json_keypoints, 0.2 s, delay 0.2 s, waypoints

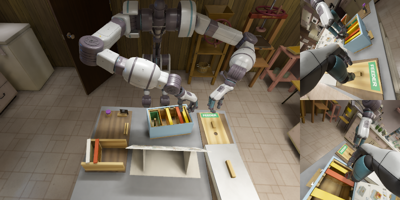R 601 155 182, 6 -3 -100, -12 99 -4, 24, tips 22 34 154, 30 79 155, 6 80 155. L 567 364 150, 22 14 -97, -47 88 2, 31, tips 21 -32 153, 30 -84 155, 6 -84 154. Base. Camera 1238 -70 954, -68 0 -73, 1 100 0
{"right": {"points": [593.8, 159.2, 301.6, 603.3, 133.3, 182.8, 598.0, 177.4, 181.0], "thumb": [21.7, 34.4, 154.1], "index": [30.4, 78.9, 154.7], "middle": [5.8, 79.6, 154.5]}, "left": {"points": [540.9, 347.5, 266.2, 555.1, 386.7, 150.7, 579.5, 341.4, 149.8], "thumb": [21.4, -31.9, 153.2], "index": [29.7, -83.6, 154.7], "middle": [6.0, -83.8, 154.2]}, "base": [0.0, 0.0, 0.000]}

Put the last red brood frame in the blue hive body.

{"right": {"points": [632.0, 73.7, 314.7, 641.2, 46.6, 195.9, 635.7, 92.8, 194.0], "thumb": [21.7, 33.7, 153.7], "index": [29.4, 80.9, 154.8], "middle": [5.8, 80.6, 154.6]}, "left": {"points": [540.7, 347.3, 267.6, 555.4, 386.0, 152.1, 579.6, 341.7, 151.4], "thumb": [22.2, -33.1, 151.9], "index": [29.6, -83.4, 154.8], "middle": [6.0, -83.1, 153.5]}, "base": [-0.4, 0.2, 0.000]}
